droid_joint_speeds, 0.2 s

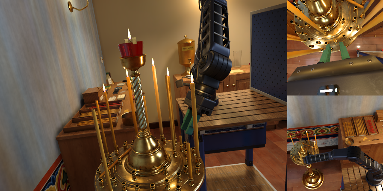R joints -90 30 -16 100 -29 41 86, 401 645 173, 49 11 -87, 21 -98 0, 28. Camera 508 1255 478, 3 -96 -27, -99 0 -14

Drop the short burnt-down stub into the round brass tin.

[0.08, 0.10, 0.00, -0.03, 0.00, -0.11, -0.03, 0.74]
